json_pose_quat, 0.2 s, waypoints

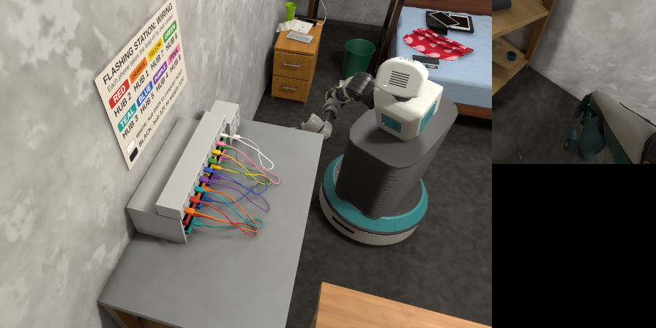R 306 -368 456, -16 6 -99, 34 -93 -11, 11, tips 18 29 106, 18 65 108, 7 44 74, -10 40 66, -21 39 59. Base. Camera 1335 333 1768, -46 -46 -76, -71 71 0
{"arm": {"position": [0.306, -0.368, 0.456], "rotation": [0.045, -0.981, -0.176, 0.071], "gripper": 0.011, "thumb": [0.018, 0.029, 0.106], "index": [0.018, 0.065, 0.108], "middle": [0.007, 0.044, 0.074], "ring": [-0.010, 0.040, 0.066], "little": [-0.021, 0.039, 0.059]}, "base": [0.000, 0.000, 0.000]}

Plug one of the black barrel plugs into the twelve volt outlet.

{"arm": {"rotation": [0.044, -0.981, -0.176, 0.071], "index": [0.018, 0.066, 0.107]}, "base": [-0.004, -0.008, 0.019]}
